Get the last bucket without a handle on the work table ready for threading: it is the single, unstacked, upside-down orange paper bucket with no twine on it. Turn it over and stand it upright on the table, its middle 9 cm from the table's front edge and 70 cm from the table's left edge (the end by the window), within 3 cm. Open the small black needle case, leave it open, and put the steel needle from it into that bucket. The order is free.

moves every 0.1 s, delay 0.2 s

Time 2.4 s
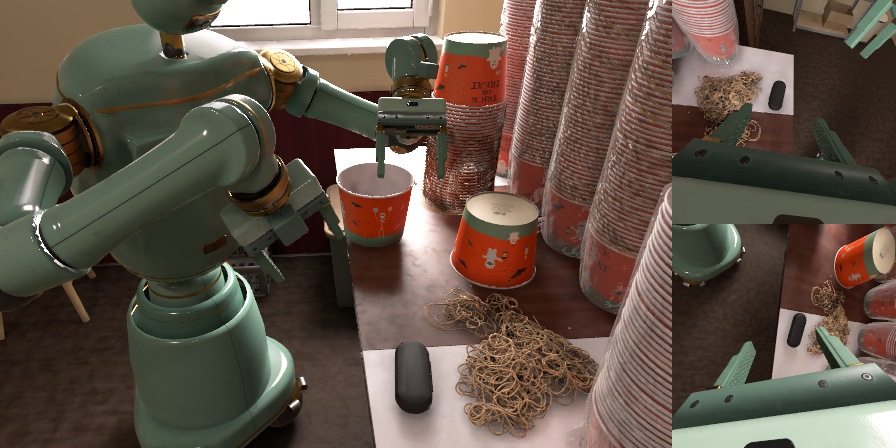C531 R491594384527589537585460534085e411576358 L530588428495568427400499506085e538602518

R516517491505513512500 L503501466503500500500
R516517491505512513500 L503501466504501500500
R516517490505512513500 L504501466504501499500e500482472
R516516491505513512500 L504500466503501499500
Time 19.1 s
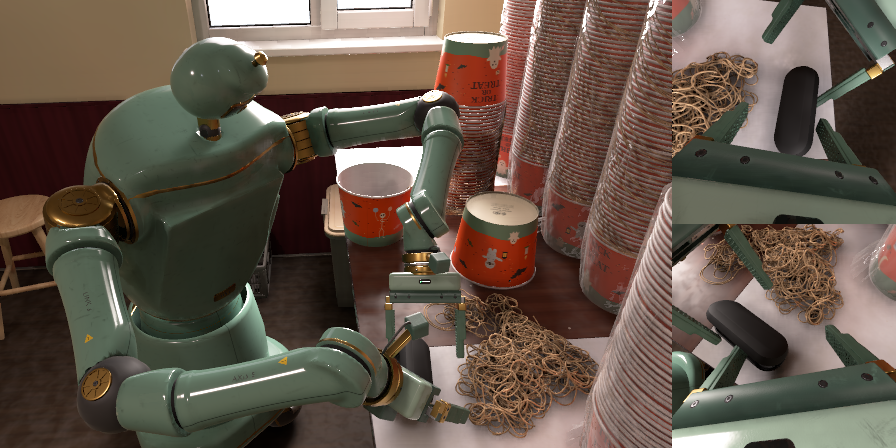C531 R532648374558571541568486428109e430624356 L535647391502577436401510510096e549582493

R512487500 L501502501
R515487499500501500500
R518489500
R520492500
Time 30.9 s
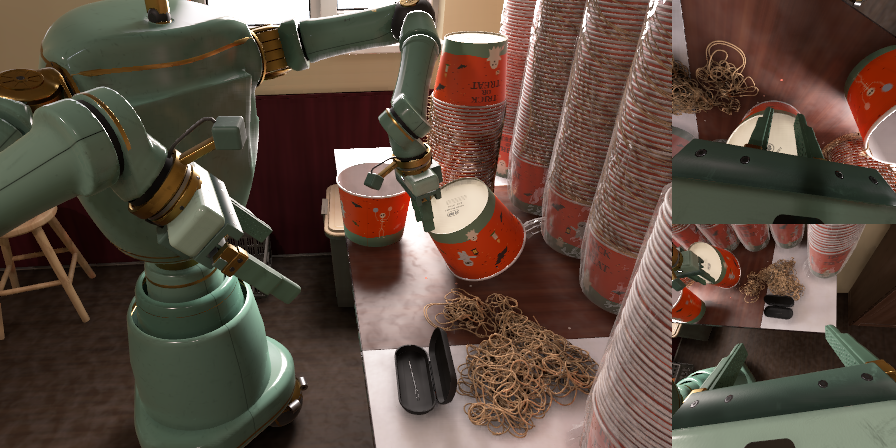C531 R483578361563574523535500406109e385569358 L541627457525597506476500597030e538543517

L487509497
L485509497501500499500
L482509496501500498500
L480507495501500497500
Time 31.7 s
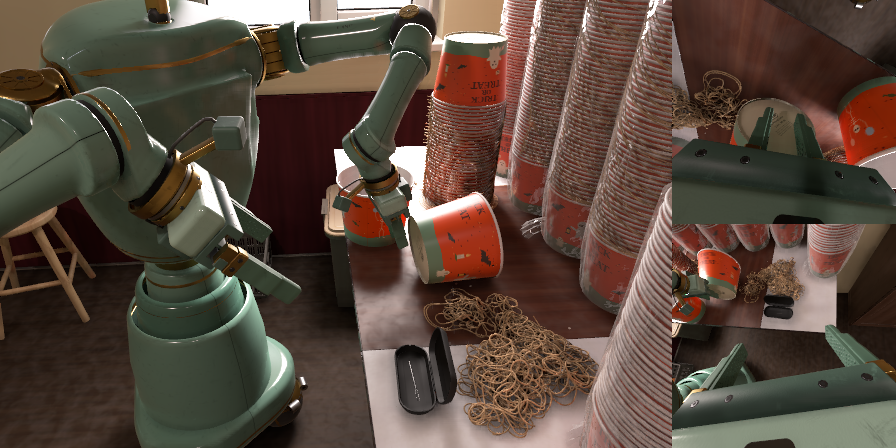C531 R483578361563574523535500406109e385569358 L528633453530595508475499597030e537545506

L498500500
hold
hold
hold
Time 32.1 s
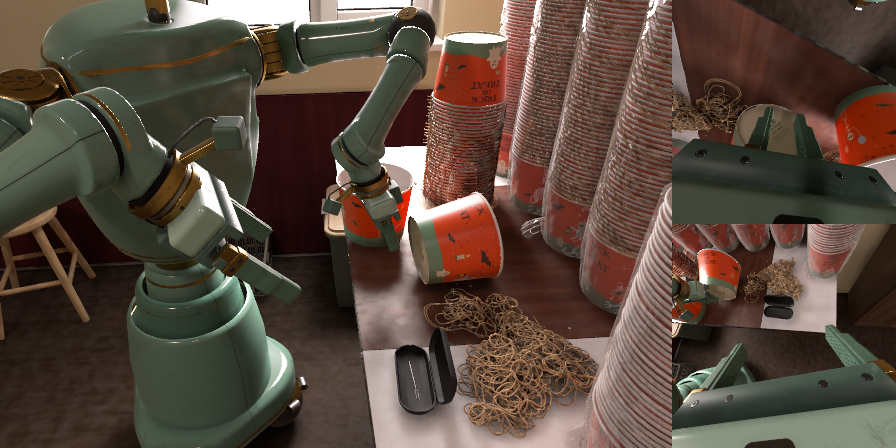C531 R483578361563574523535500406109e385569358 L526634453530595508475500597030e536546505

hold
hold
hold
L499499500e504516507
Le507530514
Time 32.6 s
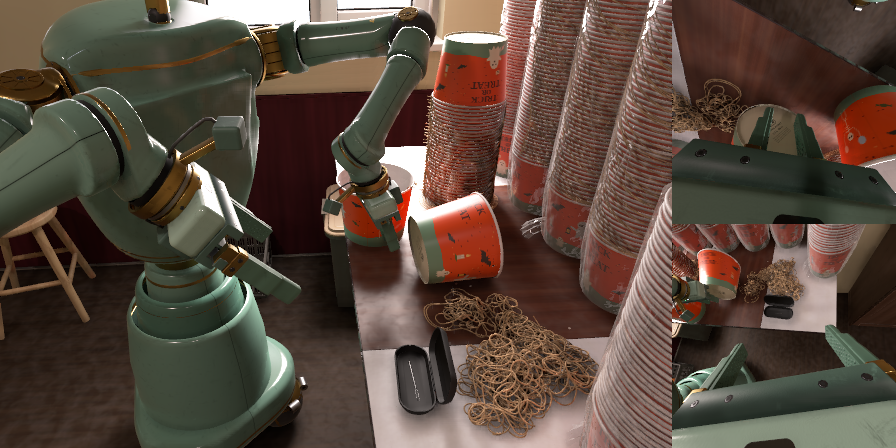C531 R483578361563574523535500406109e385569358 L526634453530595508476500597030e536546505

Le506535515
L500500500e504534513
Le502534511
Le500534510
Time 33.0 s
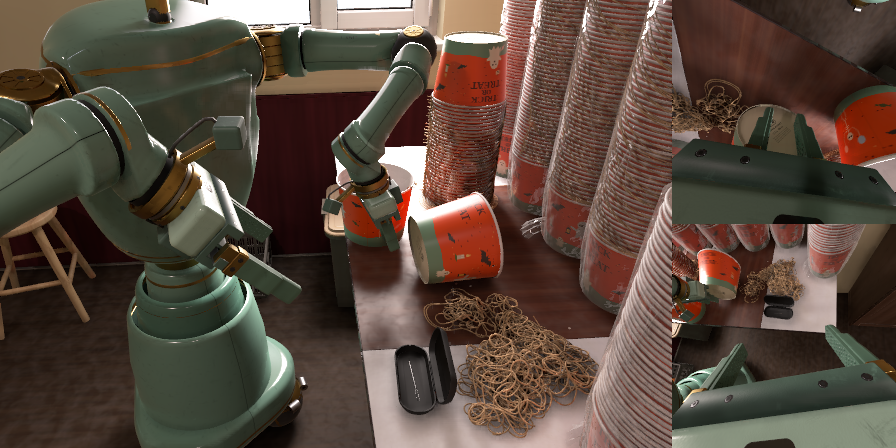C531 R484578361563574523535500406109e385569358 L526634453530595508476500597030e539559510

Le498529507
hold
hold
L499499500500500500510
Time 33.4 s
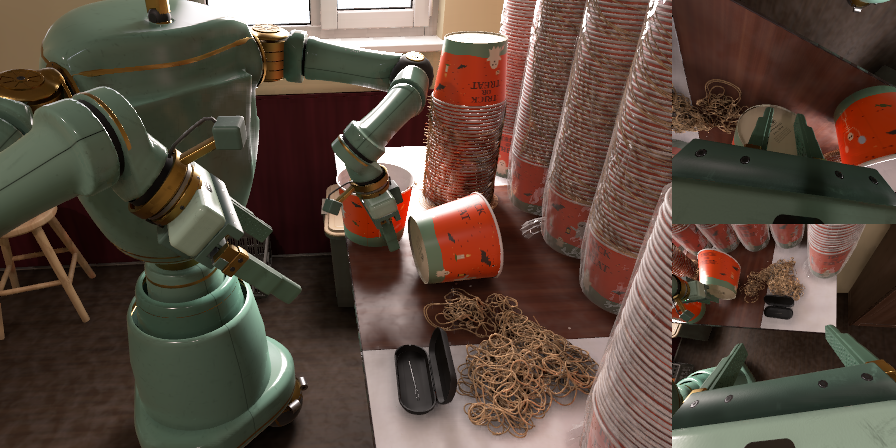C531 R483578361563574523535500406109e385569358 L526634453530595508475500597030e538570513

L495495499
L490489498500499500500e501486493
L488480498499494502500e501476492
L490472499499487504500e501476495
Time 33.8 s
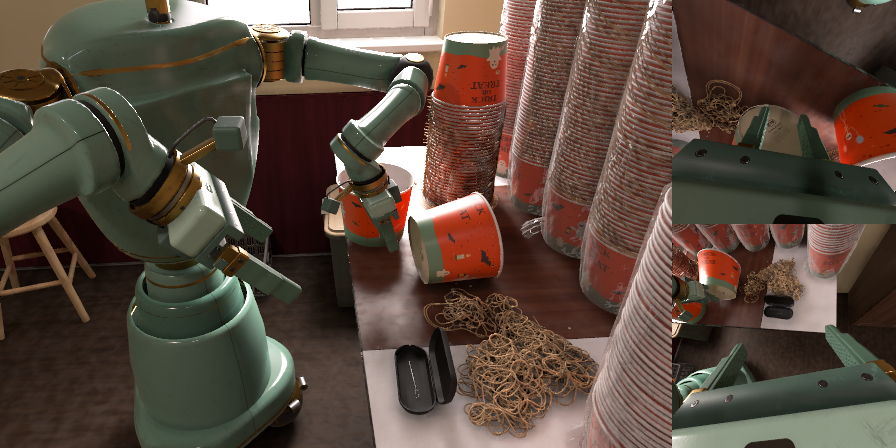C531 R484578361563574523535500406109e385570358 L524632452530595508475500597040e538567512

L494469500499483506500
L498470501498482506500
L500471501498482506500
L500471501499482506500
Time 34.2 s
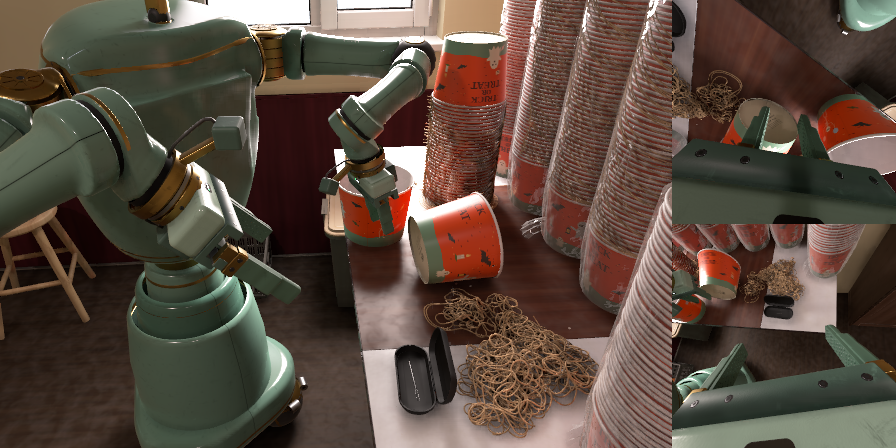C531 R483578361563574523535500406109e385569358 L521620452521597512455499589040e539559511

L502472501499482506500
L505474501499482506500
L511477502499481505500
L517481502499481505500
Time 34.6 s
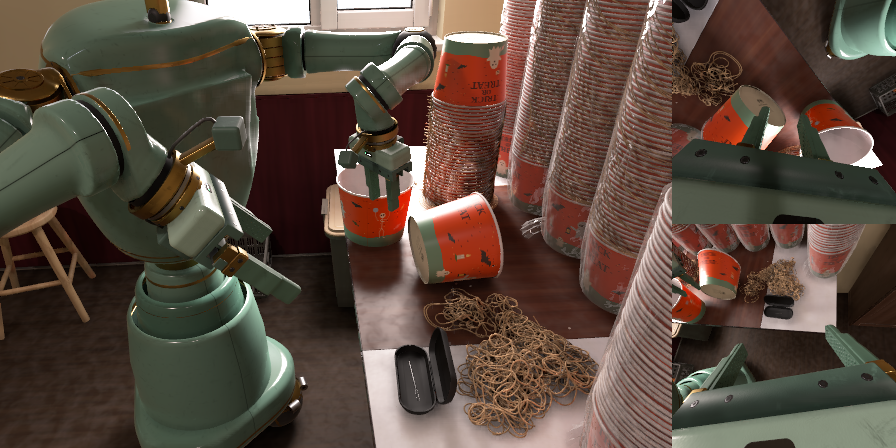C531 R483578361563574523535500406109e385569358 L522608452509599514433496574040e539556514

L523484502500482505500
L528486502500482505500
L530487501500481504500
L530488501500481504500
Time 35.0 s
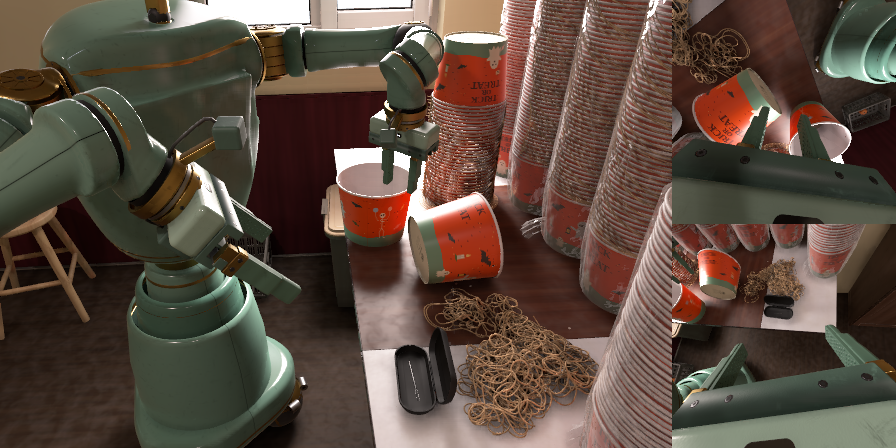C531 R483578361563574523535500406109e385569358 L531601453497599514416490554040e540553517

L530488502500482504500
L530488502500482504500
L529489501500482504500
L528491500500481505500
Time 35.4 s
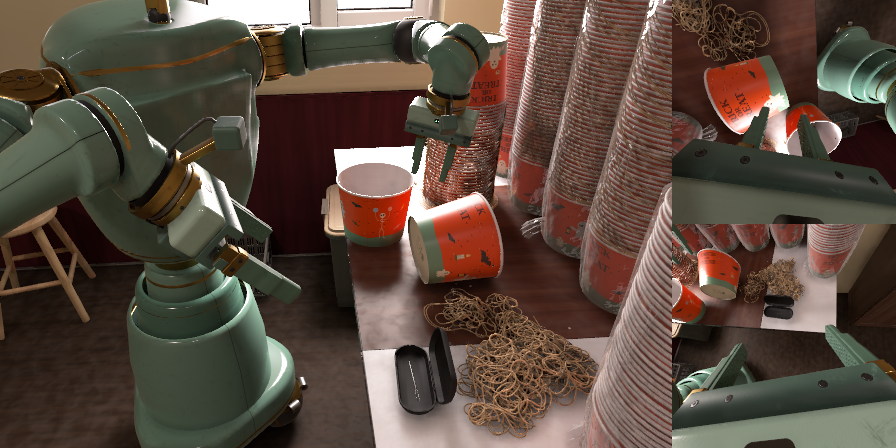C531 R483578361563574523535500406109e385569358 L544596453487598512406484529040e539551517

L526494500499481505500
L524495500499482504500
L522497499499482504500
L520499498499482504500
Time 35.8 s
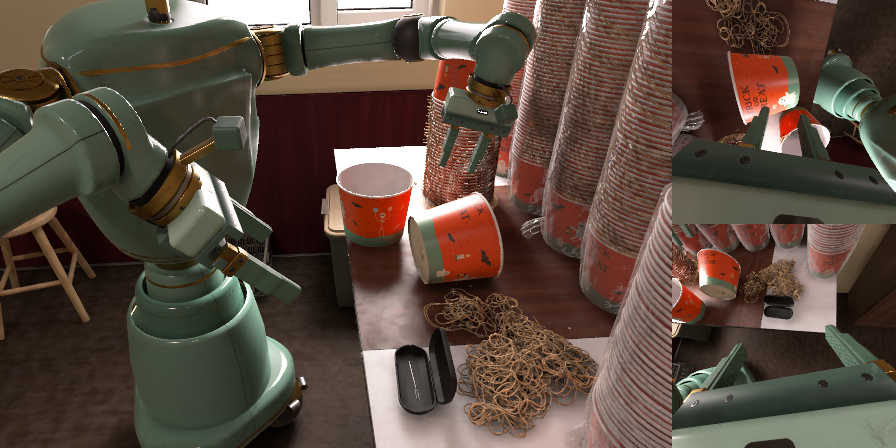C531 R484578361563574523535500406109e385569358 L556593453477597507403477503040e539550515

L518503498498482505500
L517505498498482505500
L515507498498481505500
L513508497497482504500
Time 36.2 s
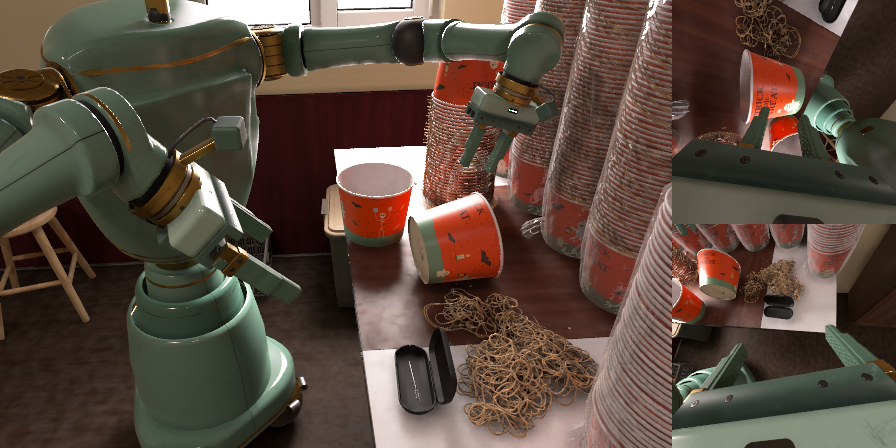C531 R483578361563574523535500406109e385569358 L564594452469595498408469478040e539552511

L511509496497482504500
L511511496497482505500e500516499
L510512496497482505500
L511512496497482505500
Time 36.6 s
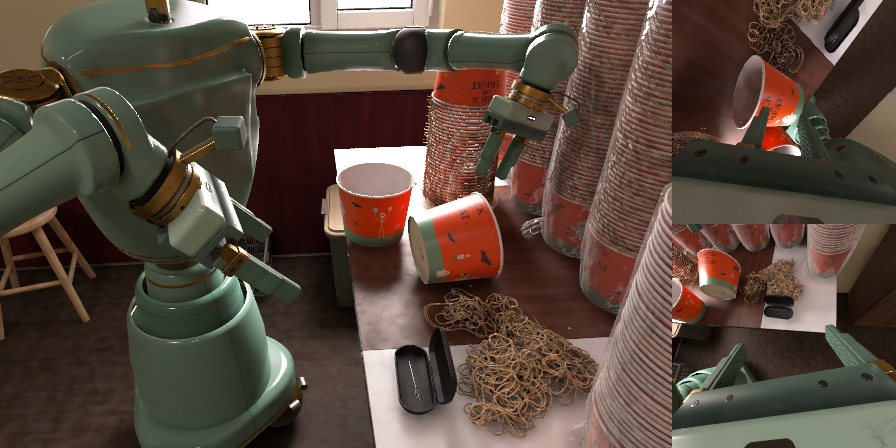C531 R483578361563574523535500406109e385570358 L569598450464592485419461456040e539557510

L511511496497481505500
L511511496497481505500
L511512497497482504500
L511512497496482504500
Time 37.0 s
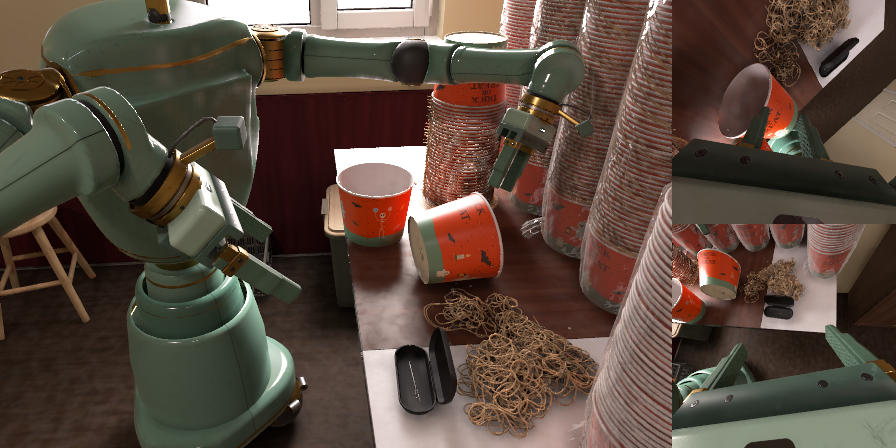C531 R483578361563574523535500406109e385570358 L574603449463588471437453438040e539562510

L511512497496482505500
L511511496497482505500
L511513496497482505500
L509515496497481505500
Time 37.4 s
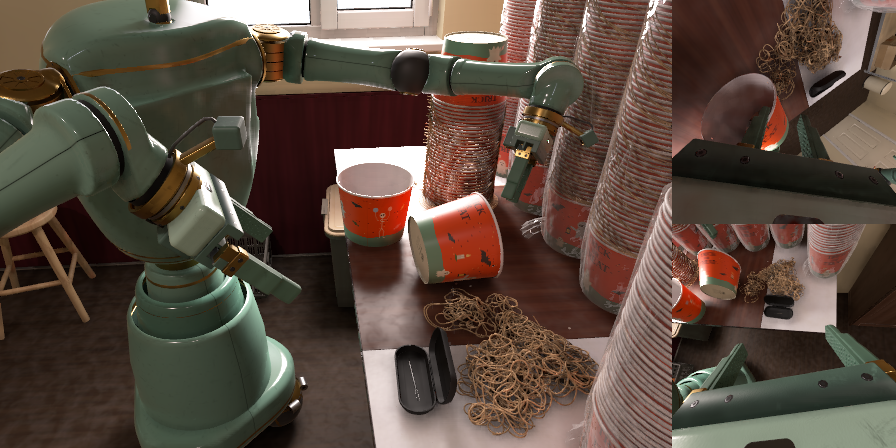C531 R484578361563574523535500406109e385570358 L578609447466584458459446426040e539568512

L506520498498481505500
L502523499498482505500
L500521499498486504500
L500516499498490503500
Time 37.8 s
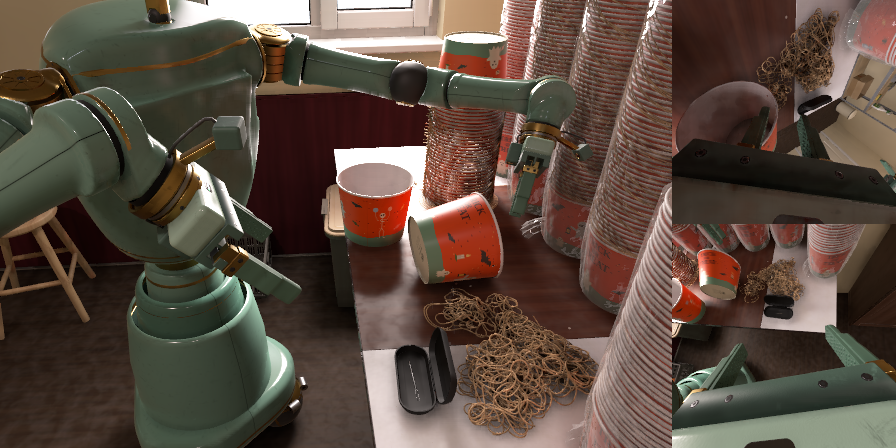C531 R484578361563574523535500406109e385570358 L581617446472580447484442420040e538576518

L499508500499494502500
hold
hold
L500500500
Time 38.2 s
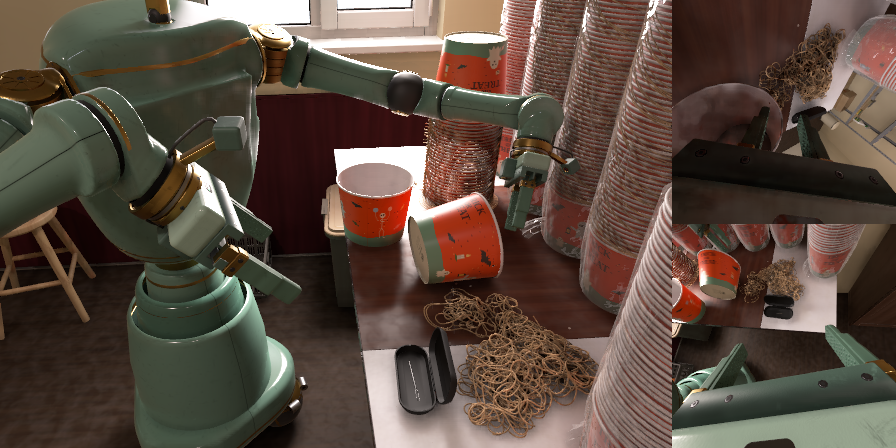C531 R484578361563574523535500406109e385570358 L581621445475578443494440420040e537580521

L500500500
hold
L499499500
L496502497500501500500
L492505494
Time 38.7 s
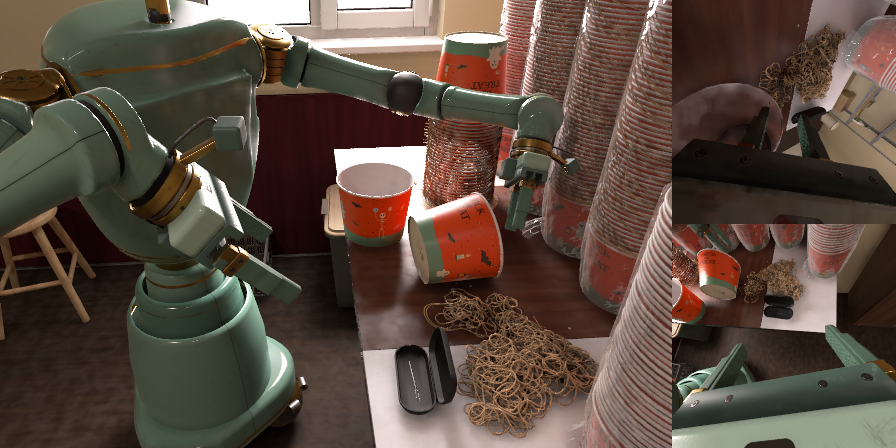C531 R484578361563574523535500406109e385570358 L581622445475578443494440420040e537580520

L487506494500501500500
L485506496500501500500
L486504498
L490503499
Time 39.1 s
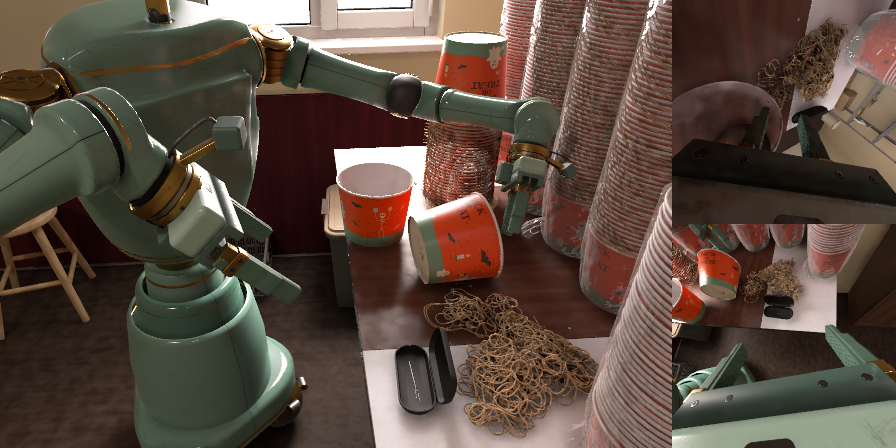C531 R484578361563574523535500406109e385570358 L577624443474579444493440420040e536583522

L494501499
hold
hold
hold
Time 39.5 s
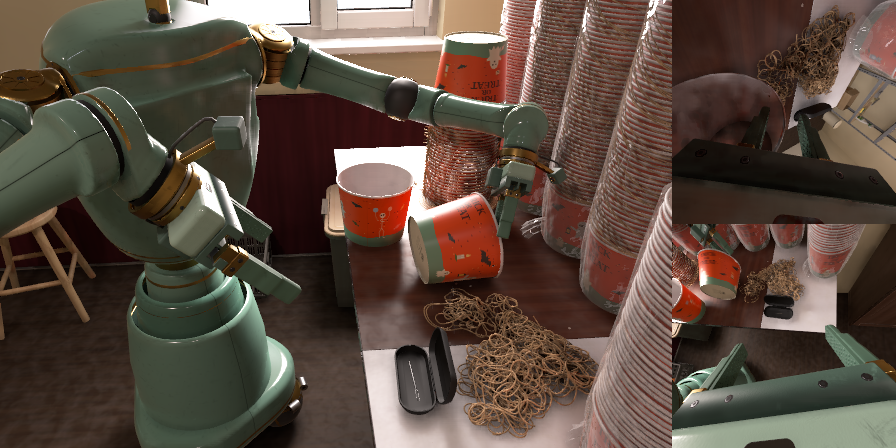C531 R483578361563574523535500406109e385570358 L574625443474579444493440420040e536584524

L500499500500500500460
hold
hold
hold
L499500501
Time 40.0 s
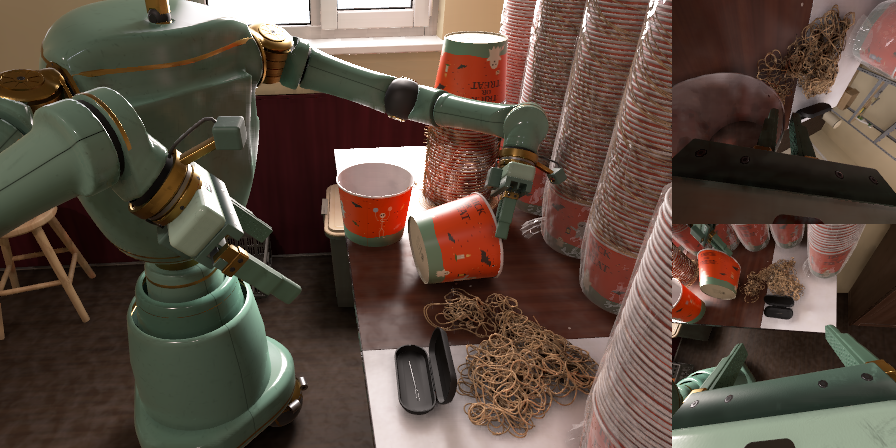C531 R483578361563574523535500406109e385570358 L574625442474579444493440420005e536584524

hold
hold
hold
L497492499499502496500
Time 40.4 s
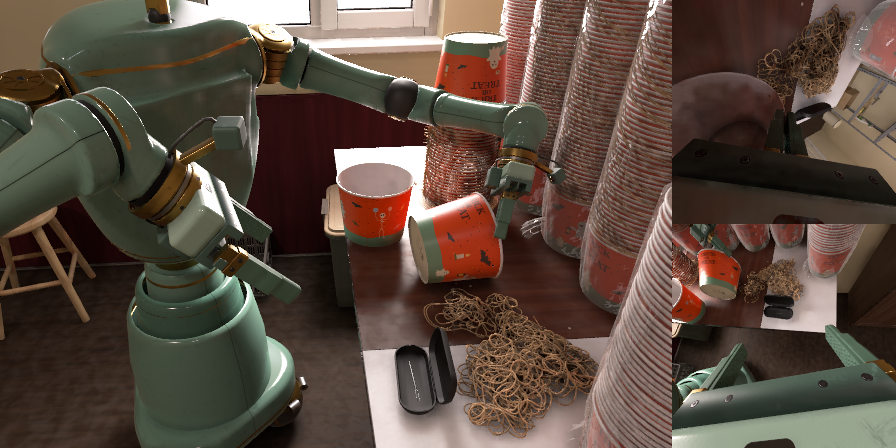C531 R483578361563574523535500406109e385570358 L574625443474578444493440420004e536584524

L493483498497505493500
L488475497495507490500e499501515
L483473496494509488500e498502517
L479476496494510486500
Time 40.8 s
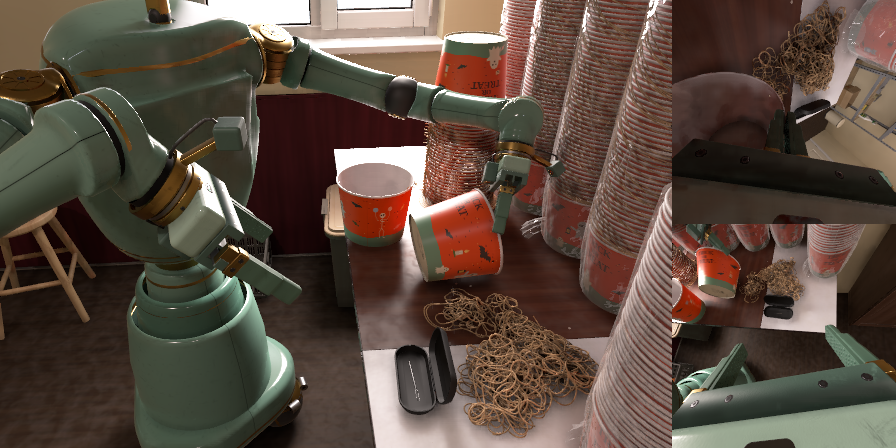C531 R484578361563574523535500406109e385570358 L571619442478578442483438423004e536584528

L477480495494510486500
L476483495494510486500
L476483495494511486500
L476483495494511486500
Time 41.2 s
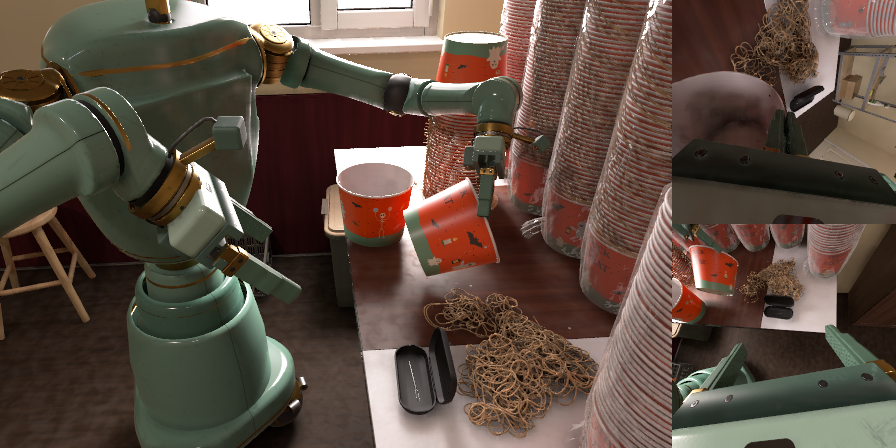C531 R483578361563574523535500406109e385570358 L562610440486577438459438433004e535585535

L476483496493510486500
L475486496493510486500
L475489497494511486500
L475493499494511486500
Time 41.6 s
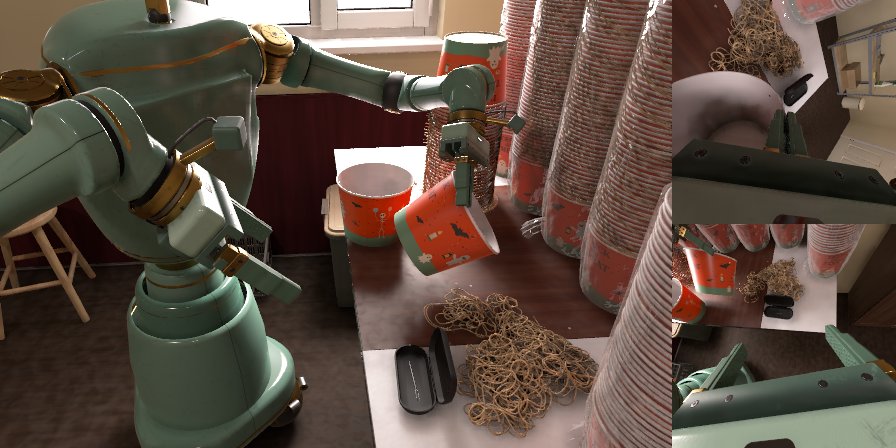C531 R483578361563574523535500406109e385570358 L552604438492573432437443446004e534585541

L475497501494510486500
L474499502494510486500
L473500502494510486500
L472500502494510486500
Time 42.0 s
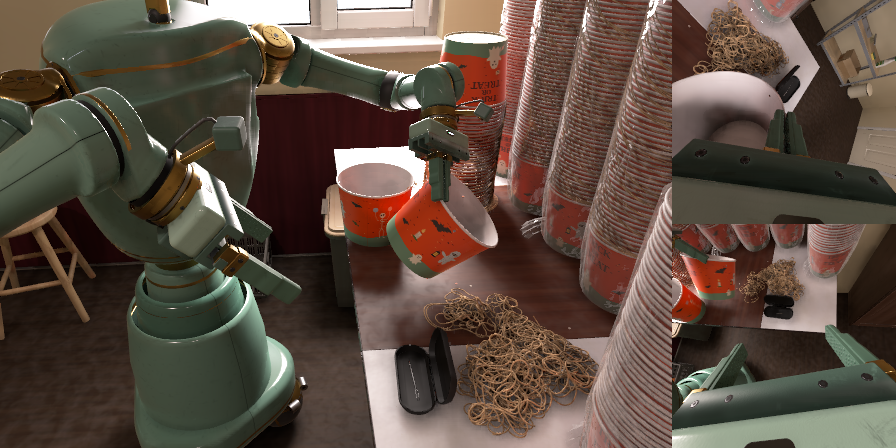C531 R483578361563574523535500406109e385570358 L541602438497568427420455462004e532586546

L473501502494510486500
L474503504493511486500
L474506506493511486500
L475510508494510486500
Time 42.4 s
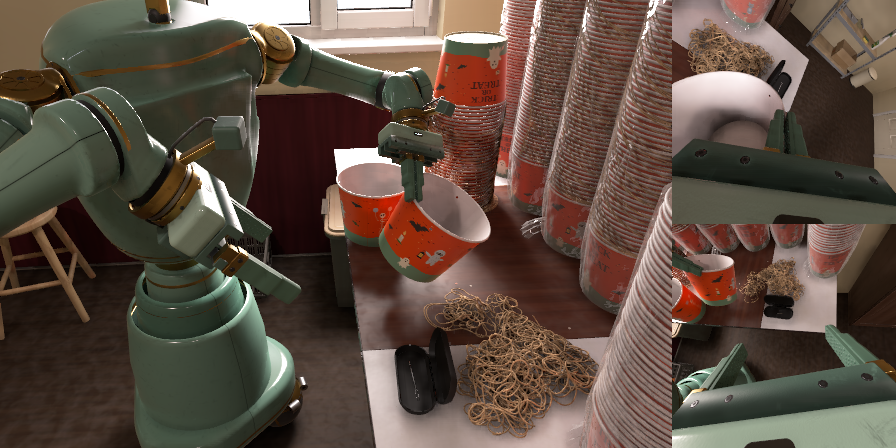C531 R483578361563574523535500406109e385570358 L530603439499561421407470478004e529588552

L476513509494510486500
L476515510494510486500
L476516511494510486500
L476516511494510486500
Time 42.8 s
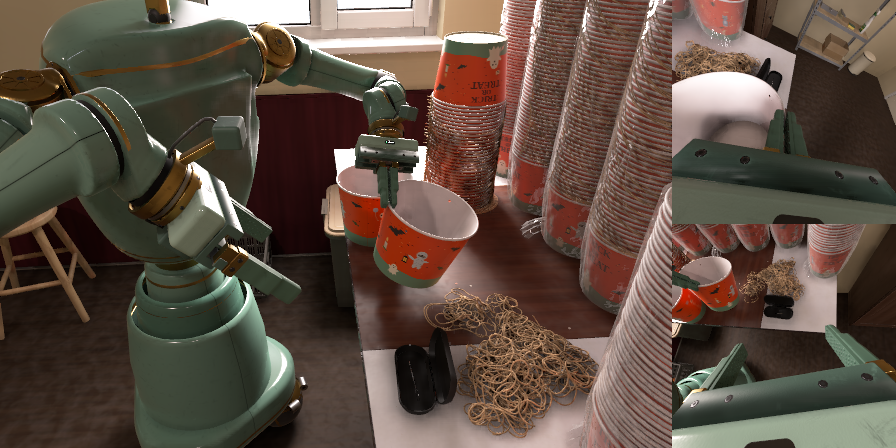C531 R483578361563574523535500406109e385570358 L520608443499554416401489495004e525589561

L477515510494510487500
L481513508495508489500
L486510506497506492500
L492505504499504495500
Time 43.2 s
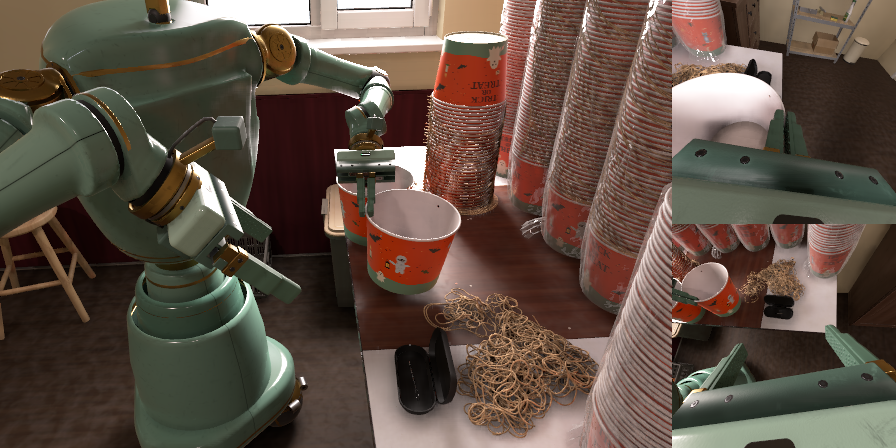C531 R483578361563574523535500406109e385570358 L511614447497546411401508508004e521589567

hold
L500499500500500500500
L500499500
hold
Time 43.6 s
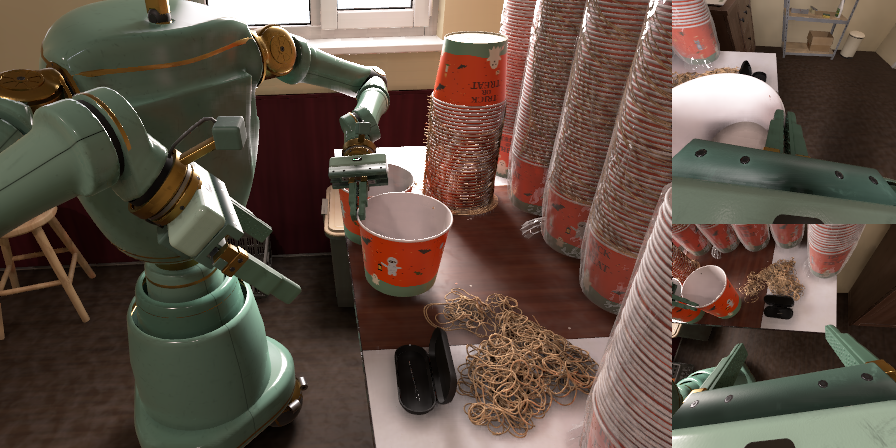C531 R483578361563574523535500406109e385570358 L509616448495546411401512512004e520589569

L500500501
L500504501499499500500
L499510501
L499514501499499499500
L499515502499499499500
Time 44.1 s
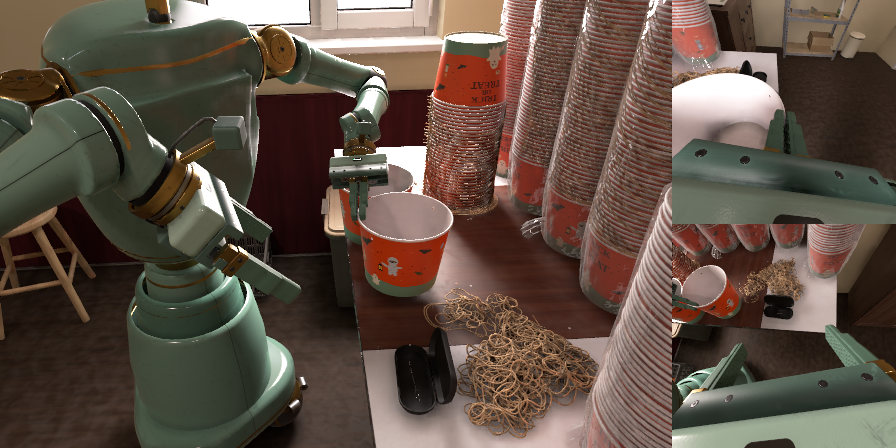C531 R483578361563574523535500406109e385570358 L509617448496545411401512510004e519590569

L499512502
L500507501
L500503500
hold
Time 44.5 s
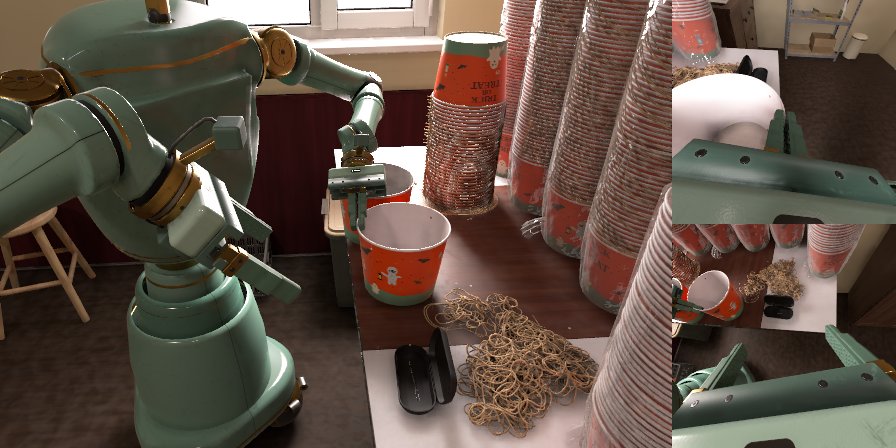C531 R483578361563574523535500406109e385570358 L509623449497544410401513509004e517593570

hold
hold
L500500500500500500518
hold
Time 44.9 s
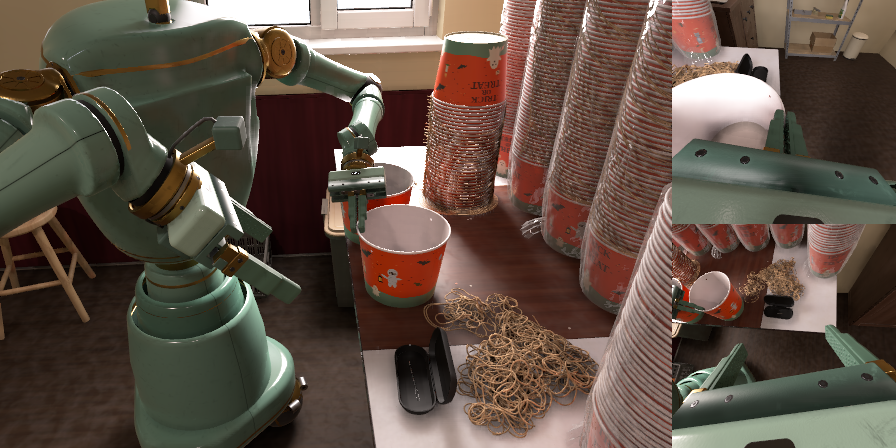C531 R483578361563574523535500406109e385570358 L509623448497544410401513509004e517593570

hold
L499499501
hold
L500495500
L500488500
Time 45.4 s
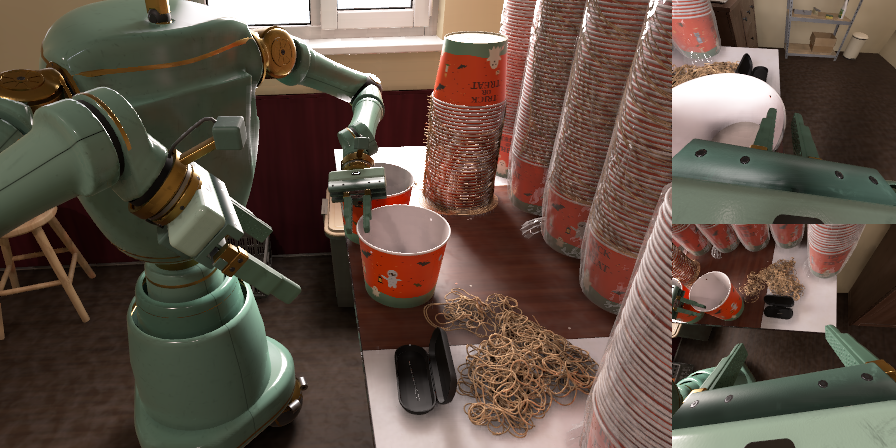C531 R483578361563574523535500406109e385570358 L509623448497544410401513509022e517593570

L500478496
L500470490
L508476479504500501500
L518490469510500503500
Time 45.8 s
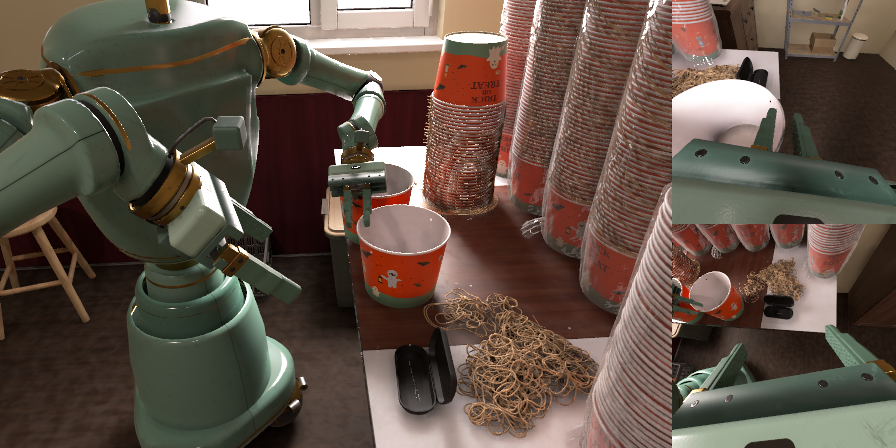C531 R483578361563574523535500406109e385570358 L509617447497544410401513509022e519592568

L525501462514500503500
L526505462516501503500
L525507462517500503500
L524507462517500502500
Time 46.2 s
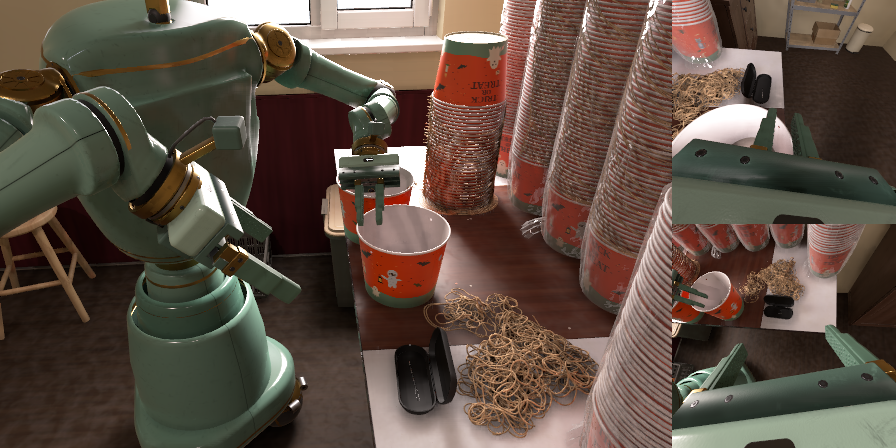C531 R484578361563574523535500406109e385570358 L517614434496557418401508511022e528595547

L521507463517499501500
L518507463517498501500
L514513463516497501500
L511521463514498500500
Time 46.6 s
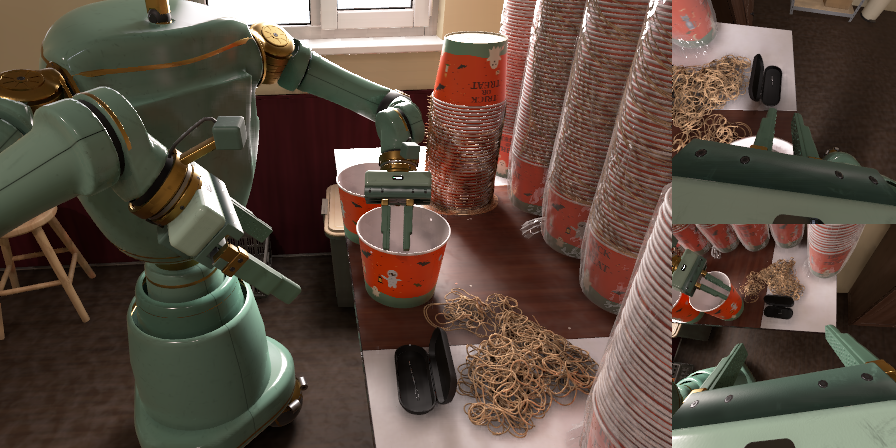C531 R484578361563574523535500406109e385570358 L526617417494575434401502512022e533590521

L507531467510498499500
L503539473
L501538481501499499500
L500531487
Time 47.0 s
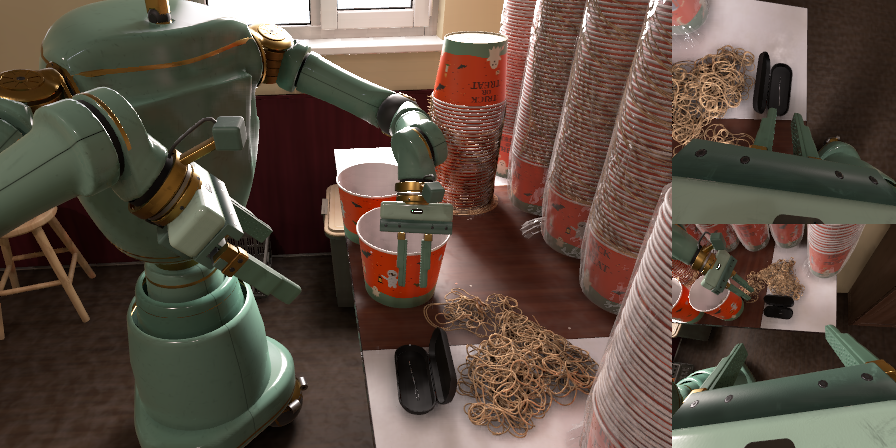C531 R483578361563574523535500406109e385570358 L529627402495586449401500510022e530589501

L500518493
hold
hold
L500501501
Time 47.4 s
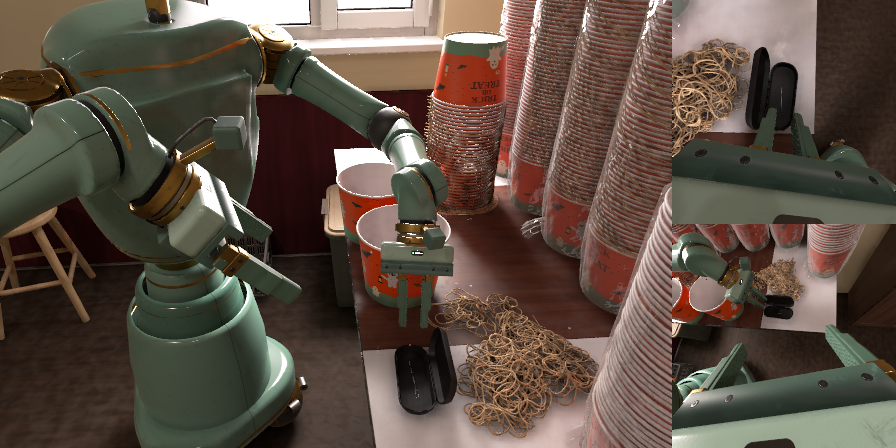C531 R483578361563574523535500406109e385570358 L529638397495586449400500510022e527593498

L499501500500500500492
L499504497500498500500
L500509493500496500500
L501518488500493500500
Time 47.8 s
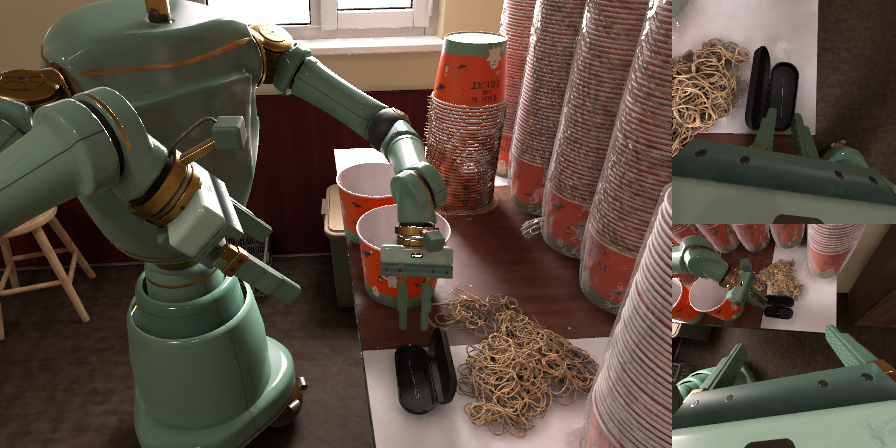C531 R483578361563574523535500406109e385570358 L529638397496586449400500509014e526593497

L501525484500491500500
L500526484500491500500
L500523486500493500500
L500519491
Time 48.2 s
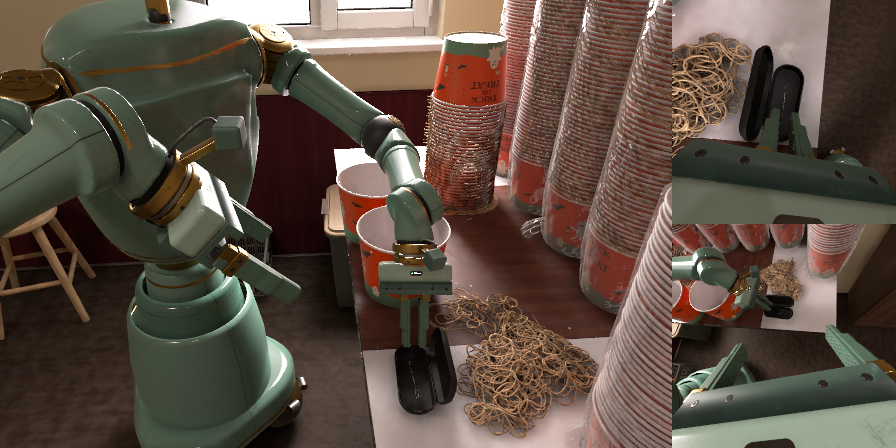C531 R483578361563574523535500406109e385570358 L530646392500586449400500499014e521597491

L500515495499498499500
L500510498
L500505499
L499502500
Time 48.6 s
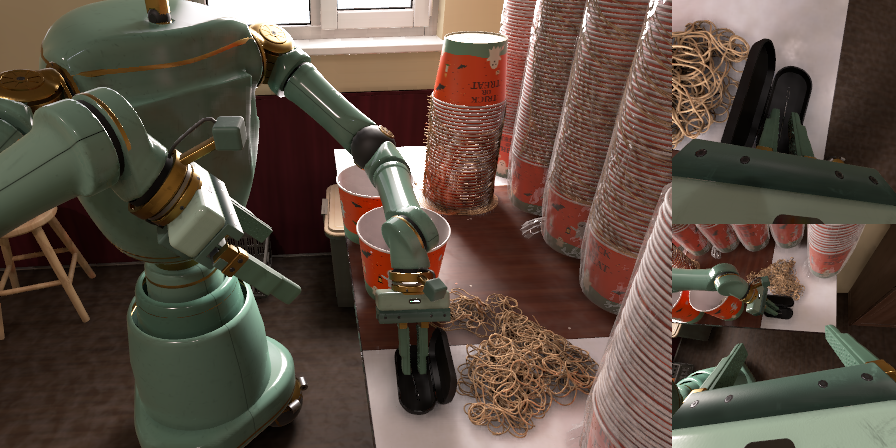C531 R484578361563574523535500406109e385570358 L530654388503586449400500494014e517599487

hold
hold
L500501500501500500486
hold
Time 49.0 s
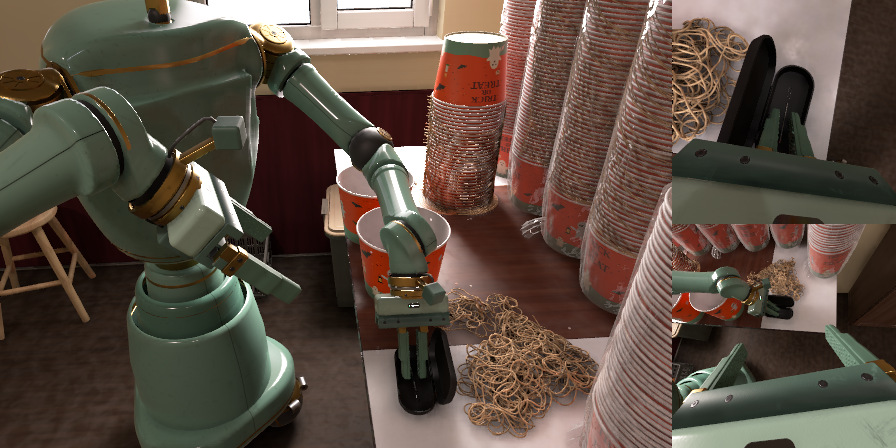C531 R483578361563574523535500406109e385570358 L530655388504586448400501494014e517599487

hold
hold
L500497501
L499492501
